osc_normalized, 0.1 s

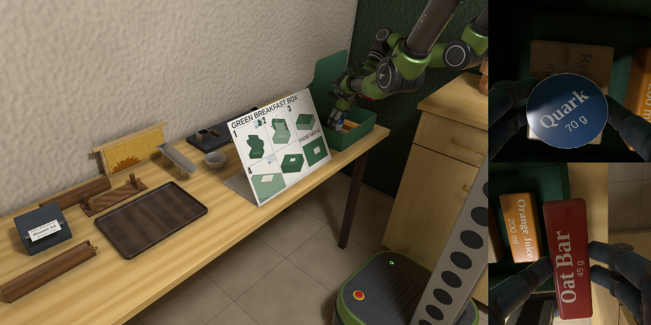R 532 -251 162, 7 0 -100, 6 -100 0, 27, tips 0 -21 145, 12 22 146, -12 23 146. L 533 -76 70, 21 1 -98, 6 -100 0, 46, tips 0 31 145, 12 -32 146, -12 -32 146. Base. Camera -236 1117 794, 63 -54 -56, -65 -76 0

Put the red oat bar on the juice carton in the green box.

[0.002, 0.000, 0.000, 0.000, 0.000, 0.000, 0.81, 0.000, 0.000, 0.000, 0.000, 0.000, 0.000, 0.000, 0.000, 0.000, 0.000, 0.000, 0.000, 0.000, 0.000, 0.000, 0.29, 0.000, 0.032, 0.000, 0.000, -0.026, 0.000, 0.000, -0.026, 0.000, 0.000, 0.000, 0.000]
